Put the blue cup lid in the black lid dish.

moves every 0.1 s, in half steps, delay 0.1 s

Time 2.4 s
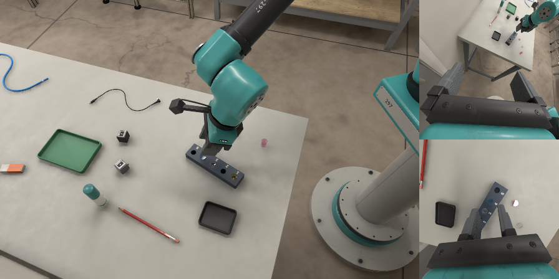C558 R490650340464593497493500600034 L593599264416552518513486598094

R467546500
R476544500
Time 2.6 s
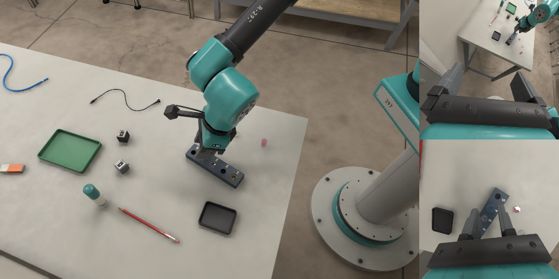C558 R487655340464593497493500600034 L593599264416552518513486598094

R486534499
R494522501
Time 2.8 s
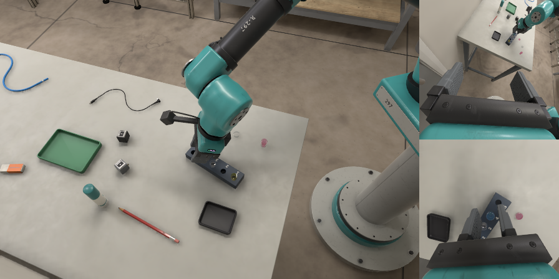C558 R484659340464593497493500600034 L593599264416552518513486598094

R498512502
hold
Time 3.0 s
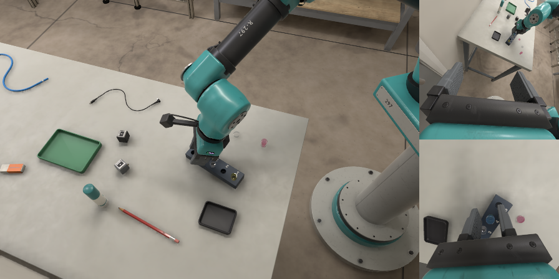C558 R484661340463593497493500600034 L593599264416552518513486598094

R500502500
R500500500500500500479
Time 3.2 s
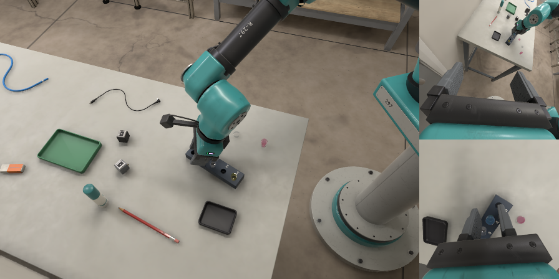C558 R484662340463593497493500600034 L593599264416552518513486598094

hold
hold
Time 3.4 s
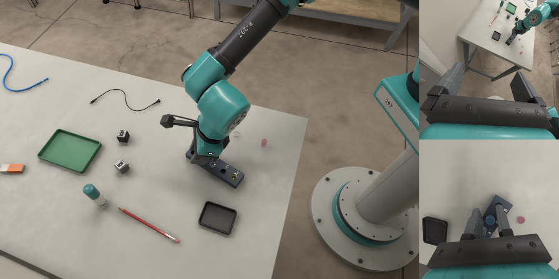C558 R484662340463593497493500600019 L593599264416552518513486598094

hold
hold
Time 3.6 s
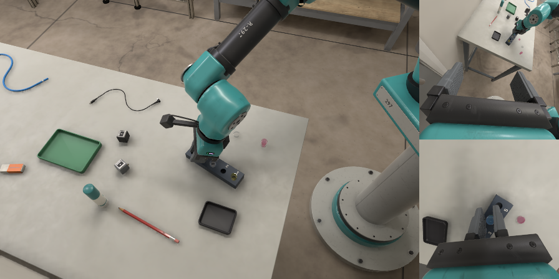C558 R484662340463593497493500600017 L593599264416552518513486598094

hold
R500486500500500500495
R502474498
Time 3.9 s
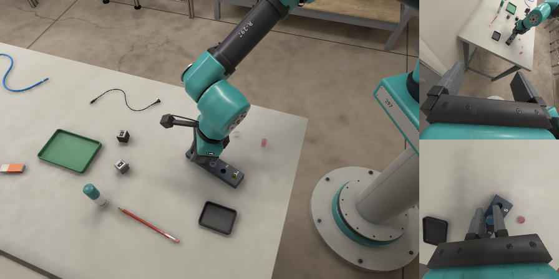C558 R484661340463593497493500600017 L593599264416552518513486598094

R504466489500494500500
R507466475500486500500
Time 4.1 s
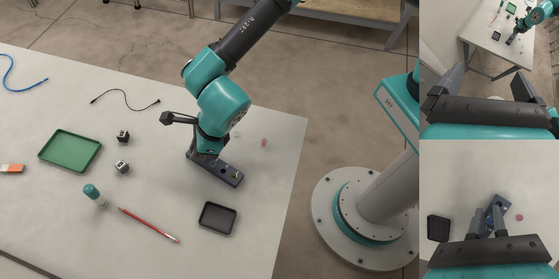C558 R484658340463593497493500600017 L593599264416552518513486598094

R513470452500480500500
R518478432500476500500
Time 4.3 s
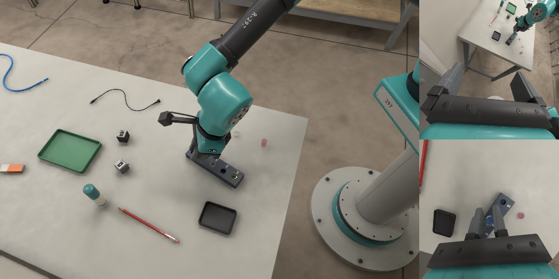C558 R485653334464593494484500599017 L593599264416552518513486598094

R521488416500472500500
R522496411500470500500
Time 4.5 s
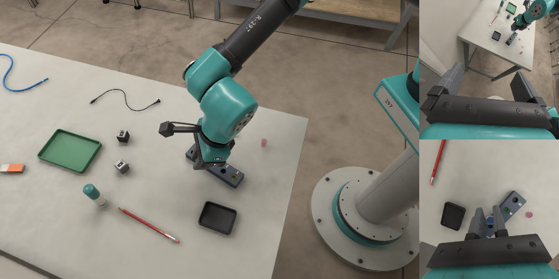C558 R488652325465593491474500597017 L593599264416552518513487598094

R524506411500470500500
R524514411500470500500
